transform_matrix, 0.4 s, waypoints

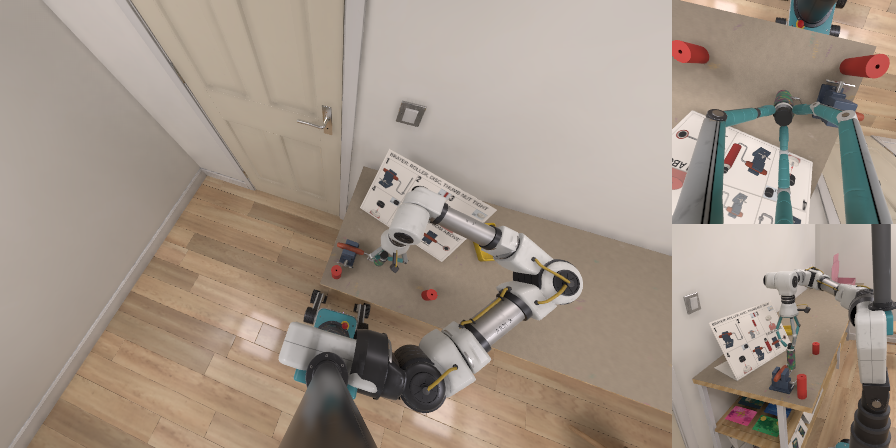R 378 -107 154, 0 0 -100, 40 92 0, 30, tips 0 -22 199, 19 11 199, -19 11 199. Base. Camera 150 7 943, 35 10 -93, 26 -97 0
matrix: -0.915 0.403 -0.003 0.378 0.403 0.915 0.000 -0.107 0.002 -0.001 -1.000 0.154; gripper: 0.030; thumb: 0.000 -0.022 0.199; index: 0.019 0.011 0.199; middle: -0.019 0.011 0.199
base: 0.000 0.000 0.000

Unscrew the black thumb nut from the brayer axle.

matrix: -0.329 0.944 -0.003 0.378 0.944 0.329 0.000 -0.107 0.001 -0.003 -1.000 0.154; gripper: 0.033; thumb: 0.000 -0.023 0.199; index: 0.020 0.012 0.199; middle: -0.020 0.011 0.199
